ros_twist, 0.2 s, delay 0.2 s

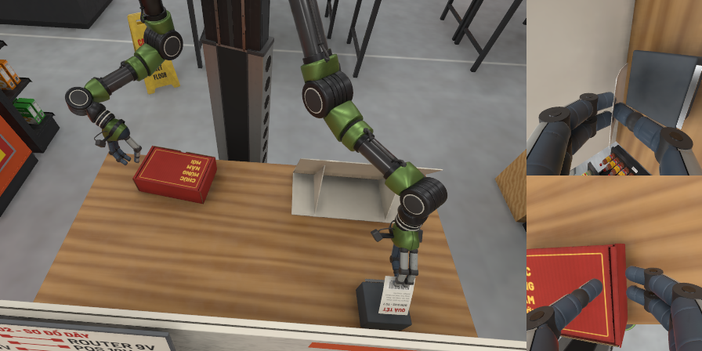R 386 -200 133, 16 27 -95, 18 -95 -24, 24, tips 0 -21 145, 12 20 147, -12 20 147. L 510 711 189, 71 22 -67, -64 -20 -74, 0, tips 0 7 144, 12 -7 146, -12 -7 146. Base. Camera 878 457 955, -57 -19 -80, -35 94 2

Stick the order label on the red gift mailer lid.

right_twist: {linear: {x: 0.000, y: 0.000, z: 0.000}, angular: {x: 0.00, y: 0.00, z: 0.00}}
right_gripper: {position: 0.024}
right_thumb: {thumb_x: 0.000, thumb_y: 0.000, thumb_z: 0.000}
right_index: {index_x: 0.000, index_y: 0.000, index_z: 0.000}
right_middle: {middle_x: 0.000, middle_y: 0.000, middle_z: 0.000}
left_twist: {linear: {x: 0.000, y: 0.000, z: 0.000}, angular: {x: 0.00, y: 0.00, z: 0.00}}
left_gripper: {position: 0.000}
left_thumb: {thumb_x: 0.000, thumb_y: 0.000, thumb_z: 0.000}
left_index: {index_x: 0.000, index_y: 0.000, index_z: 0.000}
left_middle: {middle_x: 0.000, middle_y: 0.000, middle_z: 0.000}
cmd_vel: {linear: {x: 0.000, y: 0.000}, angular: {z: 0.00}}
